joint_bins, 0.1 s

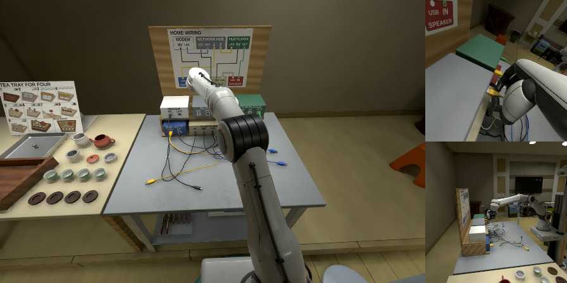R joints -16 43 56 -72 101 85, 793 50 131, 22 -3 -97, -1 -100 3, 2, tips 24 50 154, 26 82 156, 9 63 90, -14 61 80, -32 60 72. Torso joints 378. Base. Head -2 42. Camera 26 154 651, 74 -3 -67, -3 -100 0

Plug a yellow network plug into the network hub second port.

128 129 127 128 128 128 0 129 130 128 128 127 127 128 128 128 128 128 128 128 128 128 128 128 128 128 128 128
